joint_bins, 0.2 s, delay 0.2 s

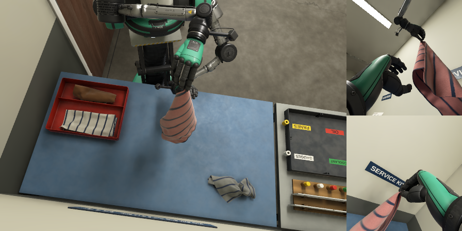R joints 136 0 -99 65 55 -98 81, 575 1 1445, 56 -32 -76, 66 -38 65, 0, tips 14 46 124, 22 52 126, 4 49 125, -13 47 122, -27 49 109. L joints 50 30 -90 98 -91 -100 126, 487 60 1115, 96 -2 27, 26 -28 -93, 44, tips 15 -18 124, 21 -76 126, 4 -76 125, -13 -77 121, -28 -79 110. Torso joints 326. Base. Camera 896 -146 2083, -34 13 -93, 19 98 7

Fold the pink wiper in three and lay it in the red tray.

129 128 128 128 127 128 127 0 128 128 128 128 128 128 128 128 128 128 128 128 128 128 128 130 125 128 111 109 127 134 120 128 129 128 128 127 128 128 128 128 128 128 128 128 127 128 128 128 128 128
